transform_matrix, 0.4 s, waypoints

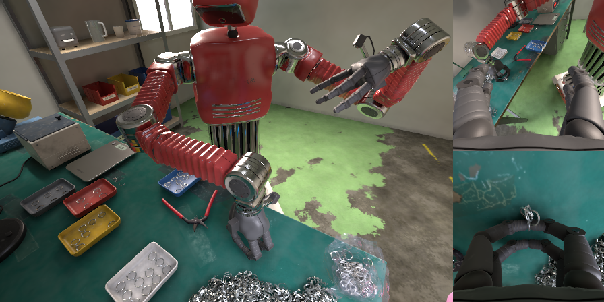R 666 -90 678, 0 0 -100, 89 45 0, 0, tips 18 -6 130, 18 8 130, -18 6 131, -18 -6 131. L 479 165 963, -8 -86 -50, -93 25 -29, 126, tips 18 74 147, 18 -74 147, -18 -74 147, -18 74 147. Camera 979 -168 1207, -81 10 -58, 17 98 -6
right matrix: -0.450 0.893 -0.002 0.666 0.893 0.450 -0.001 -0.090 0.000 -0.002 -1.000 0.678; gripper: 0.000; thumb: 0.018 -0.006 0.130; index: 0.018 0.008 0.130; middle: -0.018 0.006 0.131; ring: -0.018 -0.006 0.131
left matrix: -0.371 -0.925 -0.077 0.479 -0.444 0.250 -0.860 0.165 0.815 -0.285 -0.504 0.963; gripper: 0.126; thumb: 0.018 0.074 0.147; index: 0.018 -0.074 0.147; middle: -0.018 -0.074 0.147; ring: -0.018 0.074 0.147

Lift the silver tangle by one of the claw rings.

right matrix: -0.450 0.893 -0.003 0.666 0.893 0.450 0.000 -0.090 0.002 -0.003 -1.000 0.683; thumb: 0.018 0.005 0.122; index: 0.018 -0.009 0.118; middle: -0.018 -0.014 0.117; ring: -0.018 0.014 0.117
left matrix: -0.372 -0.925 -0.077 0.479 -0.444 0.250 -0.860 0.165 0.815 -0.285 -0.504 0.963
